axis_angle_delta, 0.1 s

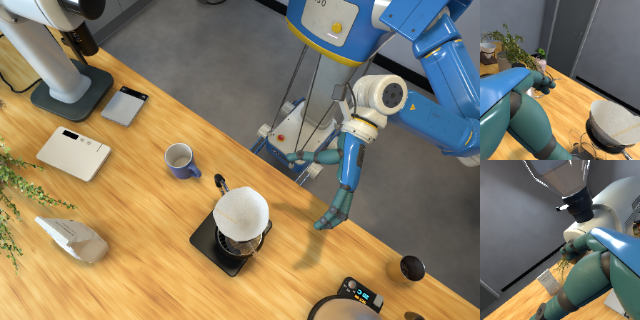R 459 -198 568, 62 69 -37, 73 -68 -5, 96, tips 15 -12 123, 21 106 124, 4 106 125. L 620 275 313, 71 -42 -56, -51 -86 1, 96, tips 15 24 116, 21 -118 117, 4 -118 118. Base. Camera 838 318 872, -30 -28 -91, -67 74 -1

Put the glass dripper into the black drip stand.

done
